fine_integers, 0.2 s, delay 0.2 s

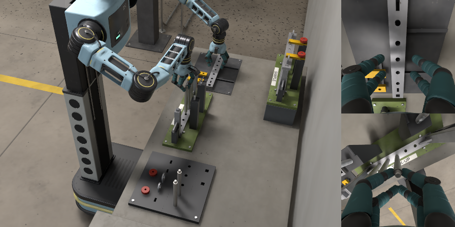R 394 10 168, 1 -3 -100, -45 -89 3, 8, tips 19 -12 129, 19 12 130, -19 5 128, -19 -5 128. L 467 386 50, 0 0 -100, 100 -1 0, 50, tips 18 33 131, 19 -33 131, -19 -33 131, -19 33 131. Base. Camera 779 -1359 1319, -23 70 -68, 95 31 0
39378,960,16794,30250,-7238,226,798,1884,-1247,12921,1857,1171,12980,-1857,487,12779,-1857,-466,12767,46658,38630,5002,22295,22113,-35,4957,1813,3306,13089,1857,-3271,13072,-1857,-3264,13123,-1857,3269,13105,0,0,0

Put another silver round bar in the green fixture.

39652,925,15719,30254,-7240,279,0,1884,1062,11717,1757,-2523,10284,-1857,-2513,10480,-1857,2439,10566,46643,38612,5019,22294,22110,-35,4999,1813,3327,13091,1857,-3307,13075,-1857,-3345,13119,-1857,3351,13102,-14,20,1
